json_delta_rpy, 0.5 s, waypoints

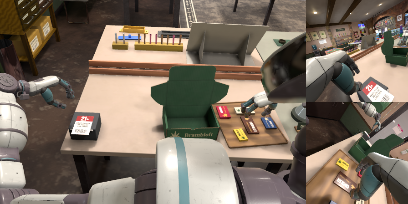R 765 -236 874, 26 4 -97, -8 100 2, 65, tips 21 16 153, 30 100 155, 6 101 155. L 693 613 975, 15 -45 -88, -85 39 -34, 32, tips 21 -32 153, 30 -84 155, 6 -84 154. Base. Camera -138 244 1686, 76 0 -65, 2 -100 3

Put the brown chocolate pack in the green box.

{"right": {"position": {"x": 6.5, "y": 6.1, "z": -72.9}, "rotation": {"roll": -3.0, "pitch": 15.0, "yaw": 1.1}, "grip": 0.55, "thumb": {"thumb_x": 0.1, "thumb_y": -0.3, "thumb_z": 0.0}, "index": {"index_x": 0.0, "index_y": 0.7, "index_z": 0.1}, "middle": {"middle_x": 0.0, "middle_y": 0.2, "middle_z": 0.0}}, "left": {"position": {"x": -0.4, "y": -0.2, "z": 0.3}, "thumb": {"thumb_x": 0.2, "thumb_y": 0.7, "thumb_z": -0.2}, "index": {"index_x": 0.0, "index_y": 0.4, "index_z": -0.5}, "middle": {"middle_x": 0.0, "middle_y": -0.3, "middle_z": -0.1}}, "base": {"forward": 0.1, "left": 0.2, "turn_left": 0.0}}
